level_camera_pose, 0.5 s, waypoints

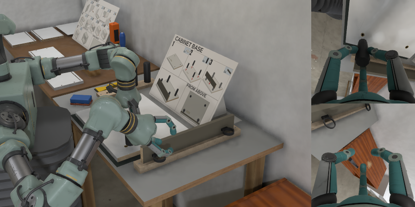R 13 652 1003, 64 64 42, 75 -38 -55, 46, tips 0 -31 147, 26 16 146, -26 15 146. L -112 741 1245, 0 100 0, 23 0 97, 27, tips 0 20 146, 20 -11 146, -19 -11 147. Base. Camera 858, -1 47 88, 100 3 0
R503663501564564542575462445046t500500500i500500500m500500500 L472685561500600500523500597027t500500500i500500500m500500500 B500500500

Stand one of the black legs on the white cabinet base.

R503663501564564542575462446046i501500501m499500501 L470686563500600500524500597012t500477488i472516482m529517481 B500499500
